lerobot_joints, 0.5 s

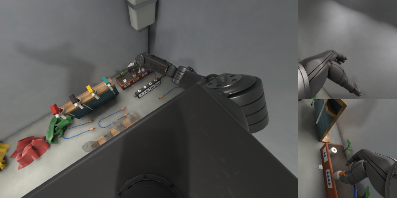R joints 36 29 -40 62 60 -46 -38, 606 -220 137, 8 -7 -99, 72 69 1, 19, tips 13 18 104, 13 61 105, 5 37 64, -8 34 55, -18 33 50. L joints 47 95 -6 143 61 -67 139, 435 281 710, 77 -56 -31, -60 -80 -3, 81, tips 13 10 103, 18 -89 104, 3 -89 105, -11 -90 102, -24 -88 86. Torso joints 916. Base. Head -34 66. Camera 102 -33 783, 34 -23 -91, -56 -83 0
{"right_j1.pos": 35.6, "right_j2.pos": 28.7, "right_j3.pos": -39.8, "right_j4.pos": 61.8, "right_j5.pos": 59.9, "right_j6.pos": -45.7, "right_j7.pos": -38.1, "right_grip.pos": 23, "right_thumb_x.pos": 12.5, "right_thumb_y.pos": 18.1, "right_thumb_z.pos": 104.3, "right_index_x.pos": 12.7, "right_index_y.pos": 61.4, "right_index_z.pos": 105.4, "right_middle_x.pos": 4.8, "right_middle_y.pos": 37.0, "right_middle_z.pos": 64.3, "right_ring_x.pos": -8.2, "right_ring_y.pos": 34.3, "right_ring_z.pos": 55.1, "right_little_x.pos": -17.9, "right_little_y.pos": 33.0, "right_little_z.pos": 50.4, "left_j1.pos": 47.1, "left_j2.pos": 95.2, "left_j3.pos": -6.4, "left_j4.pos": 143.1, "left_j5.pos": 60.9, "left_j6.pos": -67.1, "left_j7.pos": 138.9, "left_grip.pos": 100, "left_thumb_x.pos": 12.6, "left_thumb_y.pos": 10.3, "left_thumb_z.pos": 103.3, "left_index_x.pos": 17.7, "left_index_y.pos": -89.0, "left_index_z.pos": 104.3, "left_middle_x.pos": 3.3, "left_middle_y.pos": -89.5, "left_middle_z.pos": 105.3, "left_ring_x.pos": -10.6, "left_ring_y.pos": -90.1, "left_ring_z.pos": 102.1, "left_little_x.pos": -23.7, "left_little_y.pos": -87.9, "left_little_z.pos": 85.7, "t1.pos": 916.1, "forward.pos": 0.0, "left.pos": 0.0, "turn_left.pos": 0.0, "pan.pos": -34.0, "tilt.pos": 65.8}

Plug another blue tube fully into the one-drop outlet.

{"right_j1.pos": 22.4, "right_j2.pos": 32.6, "right_j3.pos": -32.2, "right_j4.pos": 71.3, "right_j5.pos": 72.9, "right_j6.pos": -29.5, "right_j7.pos": -46.1, "right_grip.pos": 23, "right_thumb_x.pos": 12.6, "right_thumb_y.pos": 17.9, "right_thumb_z.pos": 104.3, "right_index_x.pos": 12.2, "right_index_y.pos": 61.0, "right_index_z.pos": 105.4, "right_middle_x.pos": 4.8, "right_middle_y.pos": 36.4, "right_middle_z.pos": 62.7, "right_ring_x.pos": -8.2, "right_ring_y.pos": 34.1, "right_ring_z.pos": 54.5, "right_little_x.pos": -17.6, "right_little_y.pos": 32.6, "right_little_z.pos": 50.0, "left_j1.pos": 47.2, "left_j2.pos": 95.3, "left_j3.pos": -6.5, "left_j4.pos": 143.1, "left_j5.pos": 60.9, "left_j6.pos": -67.0, "left_j7.pos": 139.0, "left_grip.pos": 100, "left_thumb_x.pos": 12.6, "left_thumb_y.pos": 10.3, "left_thumb_z.pos": 103.3, "left_index_x.pos": 17.8, "left_index_y.pos": -89.0, "left_index_z.pos": 104.3, "left_middle_x.pos": 3.3, "left_middle_y.pos": -89.5, "left_middle_z.pos": 105.3, "left_ring_x.pos": -10.6, "left_ring_y.pos": -90.1, "left_ring_z.pos": 102.1, "left_little_x.pos": -23.7, "left_little_y.pos": -87.9, "left_little_z.pos": 85.7, "t1.pos": 916.1, "forward.pos": 0.1, "left.pos": 0.1, "turn_left.pos": 0.0, "pan.pos": -34.0, "tilt.pos": 65.7}
